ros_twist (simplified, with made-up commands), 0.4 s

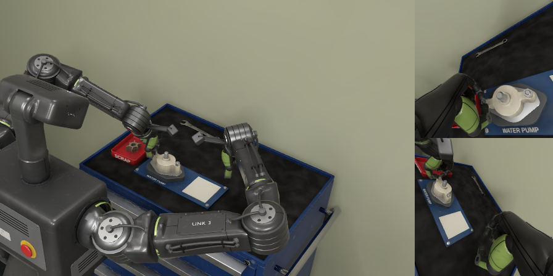R 488 -233 1103, -1 0 -100, 86 51 -1, 10, tips 17 29 107, 18 64 108, 6 44 74, -10 40 66, -21 39 60. L 512 47 1017, 0 0 -100, -95 -31 0, 2, tips 18 -34 106, 18 -58 108, 6 -45 62, -10 -43 56, -22 -42 51. Base. Camera -595 -804 2111, 69 41 -59, 55 -84 6

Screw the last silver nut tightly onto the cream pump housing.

right_twist: {linear: {x: 0.001, y: 0.001, z: 0.000}, angular: {x: 0.00, y: 0.00, z: 0.00}}
right_gripper: {position: 0.009}
right_thumb: {thumb_x: 0.000, thumb_y: 0.000, thumb_z: 0.000}
right_index: {index_x: 0.000, index_y: 0.000, index_z: 0.000}
right_middle: {middle_x: 0.000, middle_y: 0.000, middle_z: 0.000}
right_ring: {ring_x: 0.000, ring_y: 0.000, ring_z: 0.000}
right_little: {little_x: 0.000, little_y: 0.000, little_z: 0.000}
left_twist: {linear: {x: 0.006, y: -0.003, z: -0.001}, angular: {x: 0.00, y: 0.00, z: -1.86}}
left_gripper: {position: 0.000}
left_thumb: {thumb_x: 0.000, thumb_y: 0.000, thumb_z: 0.000}
left_index: {index_x: 0.000, index_y: 0.000, index_z: 0.000}
left_middle: {middle_x: 0.000, middle_y: 0.000, middle_z: 0.000}
left_ring: {ring_x: 0.000, ring_y: 0.000, ring_z: 0.000}
left_little: {little_x: 0.000, little_y: 0.000, little_z: 0.000}
cmd_vel: {linear: {x: 0.000, y: 0.000}, angular: {z: 0.000}}
